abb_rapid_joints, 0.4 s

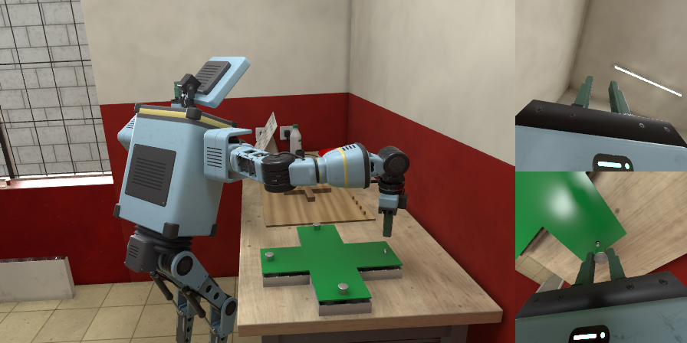R joints 106 122 -80 69 -88 95 -155, 69 -811 117, 0 0 -100, 98 22 0, 24. L joints 54 -10 25 137 -59 23 133, 345 345 479, 7 4 100, -87 -49 8, 30. Torso joints 438. Base. Camera -912 -1116 635, 75 59 -32, 60 -80 -5
T_ROB_R: MoveAbsJ [106.3,121.7,-80.0,68.8,-88.2,95.3,-155.0], vmax, fine, tool0;
T_ROB_R: g_MoveTo 23.5;
T_ROB_L: MoveAbsJ [54.0,-9.7,24.7,137.5,-59.3,22.8,133.4], vmax, fine, tool0;
T_ROB_L: g_MoveTo 30.1;
Set_torso [438.2];
Set_base [0.0,0.0,0.0];

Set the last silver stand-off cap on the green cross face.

T_ROB_R: MoveAbsJ [106.3,121.4,-80.5,67.5,-88.1,95.0,-156.9], vmax, fine, tool0;
T_ROB_R: g_MoveTo 0.3;
T_ROB_L: MoveAbsJ [53.9,-9.8,24.8,137.4,-59.3,22.8,133.3], vmax, fine, tool0;
Set_base [-0.1,0.1,0.0];
